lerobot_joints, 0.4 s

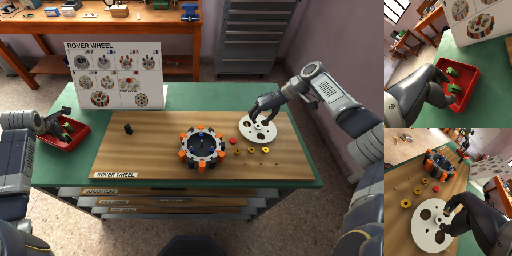R joints 38 75 -80 35 111 -86 -97, 584 -284 83, 0 1 -100, 0 100 1, 38, tips 15 20 125, 24 73 125, 6 73 125, -10 40 66, -21 39 59. L joints 69 45 -55 75 24 -67 20, 524 528 54, 0 1 -100, -82 -57 0, 21, tips 15 -22 124, 15 -72 126, 7 -44 69, -10 -41 60, -22 -40 54. Torso joints 603. Base. Head 0 52. Camera 109 1 638, 61 0 -79, 0 -100 0
{"right_j1.pos": 37.8, "right_j2.pos": 74.6, "right_j3.pos": -79.8, "right_j4.pos": 34.8, "right_j5.pos": 110.7, "right_j6.pos": -86.3, "right_j7.pos": -96.8, "right_grip.pos": 39, "right_thumb_x.pos": 15.1, "right_thumb_y.pos": 20.3, "right_thumb_z.pos": 124.6, "right_index_x.pos": 23.7, "right_index_y.pos": 73.0, "right_index_z.pos": 125.0, "right_middle_x.pos": 6.1, "right_middle_y.pos": 72.9, "right_middle_z.pos": 124.9, "right_ring_x.pos": -10.1, "right_ring_y.pos": 40.1, "right_ring_z.pos": 66.1, "right_little_x.pos": -21.1, "right_little_y.pos": 39.4, "right_little_z.pos": 59.4, "left_j1.pos": 69.2, "left_j2.pos": 45.2, "left_j3.pos": -54.7, "left_j4.pos": 74.5, "left_j5.pos": 23.6, "left_j6.pos": -66.9, "left_j7.pos": 20.4, "left_grip.pos": 22, "left_thumb_x.pos": 14.8, "left_thumb_y.pos": -21.7, "left_thumb_z.pos": 124.4, "left_index_x.pos": 15.0, "left_index_y.pos": -71.5, "left_index_z.pos": 125.7, "left_middle_x.pos": 6.8, "left_middle_y.pos": -43.8, "left_middle_z.pos": 68.8, "left_ring_x.pos": -10.3, "left_ring_y.pos": -41.4, "left_ring_z.pos": 60.2, "left_little_x.pos": -21.9, "left_little_y.pos": -40.3, "left_little_z.pos": 54.5, "t1.pos": 603.5, "forward.pos": 0.0, "left.pos": 0.0, "turn_left.pos": 0.0, "pan.pos": 0.1, "tilt.pos": 52.0}

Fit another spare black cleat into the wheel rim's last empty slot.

{"right_j1.pos": 37.8, "right_j2.pos": 74.6, "right_j3.pos": -79.8, "right_j4.pos": 34.8, "right_j5.pos": 110.7, "right_j6.pos": -86.3, "right_j7.pos": -96.8, "right_grip.pos": 39, "right_thumb_x.pos": 14.8, "right_thumb_y.pos": 20.0, "right_thumb_z.pos": 124.7, "right_index_x.pos": 23.8, "right_index_y.pos": 73.0, "right_index_z.pos": 125.0, "right_middle_x.pos": 6.1, "right_middle_y.pos": 73.0, "right_middle_z.pos": 124.9, "right_ring_x.pos": -10.2, "right_ring_y.pos": 40.7, "right_ring_z.pos": 65.3, "right_little_x.pos": -21.4, "right_little_y.pos": 39.4, "right_little_z.pos": 58.8, "left_j1.pos": 68.8, "left_j2.pos": 46.9, "left_j3.pos": -53.6, "left_j4.pos": 77.0, "left_j5.pos": 24.4, "left_j6.pos": -70.7, "left_j7.pos": 20.8, "left_grip.pos": 23, "left_thumb_x.pos": 14.9, "left_thumb_y.pos": -21.4, "left_thumb_z.pos": 124.4, "left_index_x.pos": 15.0, "left_index_y.pos": -71.9, "left_index_z.pos": 125.7, "left_middle_x.pos": 6.0, "left_middle_y.pos": -43.9, "left_middle_z.pos": 73.6, "left_ring_x.pos": -10.3, "left_ring_y.pos": -41.3, "left_ring_z.pos": 64.2, "left_little_x.pos": -21.9, "left_little_y.pos": -40.3, "left_little_z.pos": 57.5, "t1.pos": 603.5, "forward.pos": 0.1, "left.pos": 0.0, "turn_left.pos": 0.0, "pan.pos": 0.2, "tilt.pos": 52.0}
